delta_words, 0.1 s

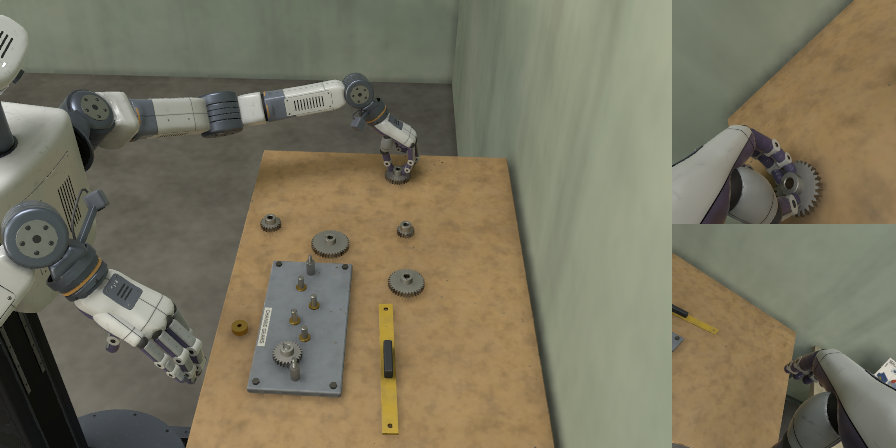R -243 748 640, 0 100 0, 97 0 -23, 96, tips 15 -12 123, 21 106 124, 4 106 125, -13 107 122, -28 104 102. L 137 1078 1500, 0 100 0, -98 0 19, 17, tips 15 -30 124, 24 -63 126, 6 -60 125, -10 -40 62, -21 -40 56. Camera 1105, -1 64 77, 100 1 0

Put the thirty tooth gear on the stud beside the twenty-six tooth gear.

R right 0 L right 0 close 15t501487496i498509498m500504498r500500497l500500499
